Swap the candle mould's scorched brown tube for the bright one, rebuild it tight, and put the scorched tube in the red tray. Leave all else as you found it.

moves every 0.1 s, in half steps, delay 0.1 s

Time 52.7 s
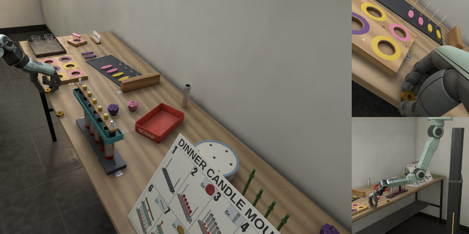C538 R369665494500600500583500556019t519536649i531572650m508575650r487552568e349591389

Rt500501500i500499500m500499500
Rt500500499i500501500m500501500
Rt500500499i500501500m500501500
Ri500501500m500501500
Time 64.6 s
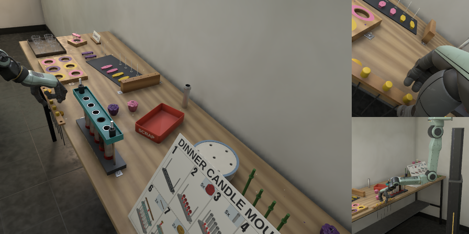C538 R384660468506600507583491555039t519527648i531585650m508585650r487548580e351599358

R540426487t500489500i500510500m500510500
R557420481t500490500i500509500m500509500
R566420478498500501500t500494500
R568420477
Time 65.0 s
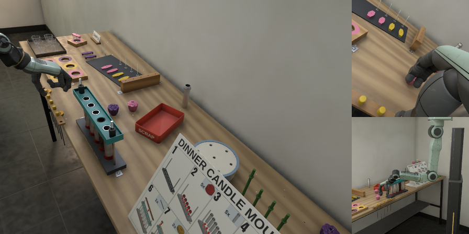C538 R392644465506600507583491555063t519515649i531597650m508597650r487548580e351599356

R569424473497500499500
R572432468497500499500
R574444456496498501500
R578458443
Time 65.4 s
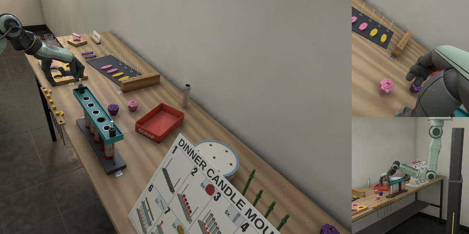C538 R408627459506600506583492556067t519513649i531599650m508599650r487548580e353599358

R577472432496500501500
R572484425497500503500
R568492420497500503500
R565500417496502501500
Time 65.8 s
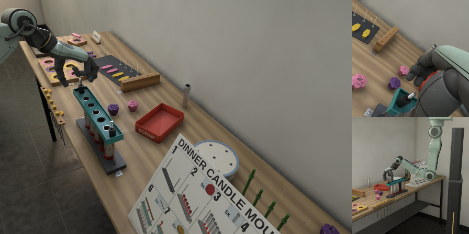C538 R425620444503600504582495557068t519513649i531599650m508599650r487548580e355599357

R565506415496502501500
R561510417496500501500
R550510429496500501500
R537508448496500501500
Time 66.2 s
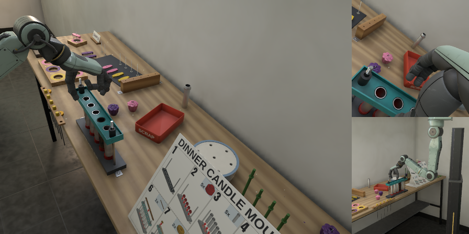C538 R439621426501600502582498557068t519513649i531599650m508599650r487548580e355599354

R518504473
hold
hold
hold
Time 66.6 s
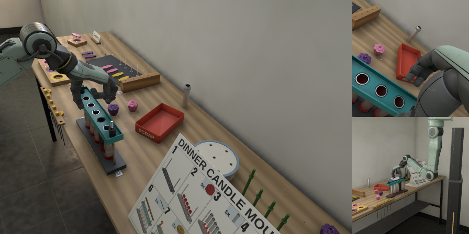C538 R444622418500600500582500557068t519513649i531599650m508599650r487548580e356599354

R502510499
R502522499
R500530500
R500530500500502500500t500504500i500498500m500499500
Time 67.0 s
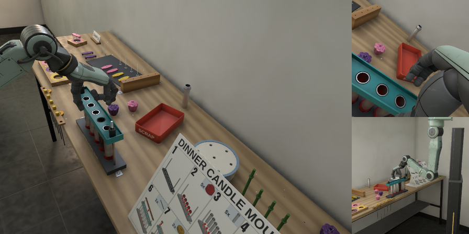C538 R444624418500600500582500557068t519513649i531599650m508599650r487548580e355599353

R499528498t500507500i500495500m500495500
R500522500500500500500i500495500
R500512500t500505500i500495500m500495500
Rt500503500i500495500m500495500
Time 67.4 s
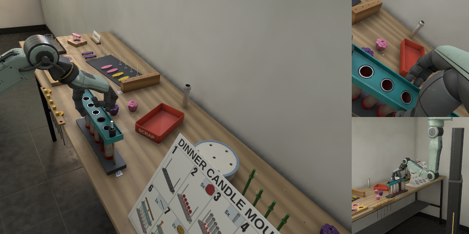C538 R444631418500600500583500556058t519518649i531595650m508595650r487548580e353599352

Rt500503500i500495500m500495500
Rt500503500i500495500m500495500
Rt500504500i500499500m500499500
Rt501511498i500496499m500496498r500500497
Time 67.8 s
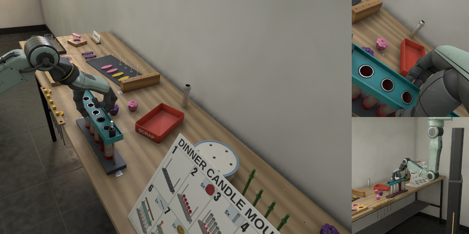C538 R444631418500600500583500556051t519521649i531591650m508591650r487548580e353599352

Rt501518497i499493499m500493498r500500496
Rt501518497i499492499m500492498
Rt501519497i499490499m500490498r500500497
Ri499489499r500500497
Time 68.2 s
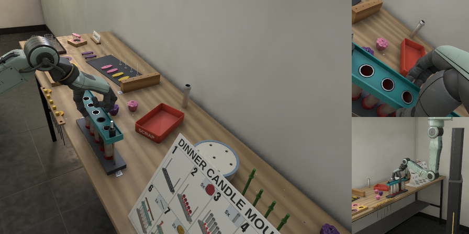C538 R444631418500600500583500556049t519523648i530591650m508591650r487549576e353599352

Rm500490498r500500497
R500498500r500500497
R500492500r500501497
R500482500
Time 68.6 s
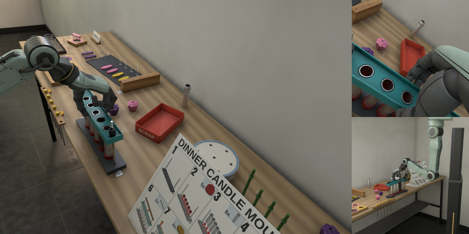C538 R444631418500600500583500556049t519523649i530590650m508591650r487549572e353599352

R500464500r500501497
R500448500
R500438500
R500436500r499502499
